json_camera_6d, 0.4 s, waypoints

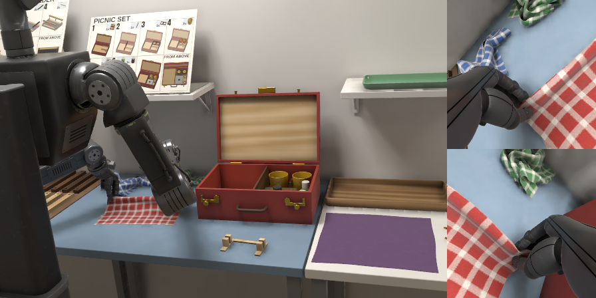R -158 175 1618, 2 99 11, 31 -11 94, 0, tips 13 36 102, 19 45 105, 5 44 104, -8 36 47, -18 35 42. L -383 169 1695, 2 99 12, -32 12 -94, 0, tips 14 -35 103, 20 -47 106, 6 -45 105, -8 -36 47, -18 -35 43. Base. Camera 1468, -8 -95 -29
{"right": {"position": [-0.158, 0.175, 1.618], "rotation": [-0.949, -0.014, 0.315, 0.314, -0.111, 0.943], "gripper": 0.000, "thumb": [0.013, 0.036, 0.102], "index": [0.019, 0.045, 0.105], "middle": [0.005, 0.044, 0.104], "ring": [-0.008, 0.036, 0.047], "little": [-0.018, 0.035, 0.042]}, "left": {"position": [-0.383, 0.169, 1.695], "rotation": [0.948, 0.015, -0.319, -0.318, 0.117, -0.941], "gripper": 0.000, "thumb": [0.014, -0.035, 0.103], "index": [0.020, -0.047, 0.106], "middle": [0.006, -0.045, 0.105], "ring": [-0.008, -0.036, 0.047], "little": [-0.018, -0.035, 0.043]}, "base": [0.000, 0.000, 0.000]}

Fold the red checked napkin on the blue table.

{"right": {"position": [-0.150, 0.194, 1.642], "rotation": [-0.949, -0.018, 0.313, 0.313, 0.008, 0.950], "gripper": 0.000, "thumb": [0.015, 0.050, 0.096], "index": [0.017, 0.035, 0.101], "middle": [0.005, 0.037, 0.100], "ring": [-0.009, 0.036, 0.047], "little": [-0.018, 0.035, 0.042]}, "left": {"position": [-0.376, 0.188, 1.719], "rotation": [0.947, 0.013, -0.320, -0.320, -0.002, -0.947], "gripper": 0.000, "thumb": [0.015, -0.051, 0.096], "index": [0.017, -0.035, 0.101], "middle": [0.005, -0.036, 0.100], "ring": [-0.009, -0.036, 0.047], "little": [-0.018, -0.035, 0.043]}, "base": [0.000, 0.000, 0.000]}
